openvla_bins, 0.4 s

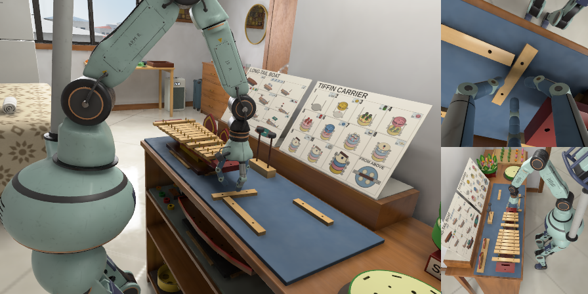R 45 115 993, -7 94 34, -35 -34 87, 41, tips 0 -29 147, 24 14 146, -25 14 146. Base. Camera 501, 7 -94 -34

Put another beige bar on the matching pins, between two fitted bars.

126 147 135 128 128 128 74 128 128 128 128 128 128 128 128 128 128 128 128
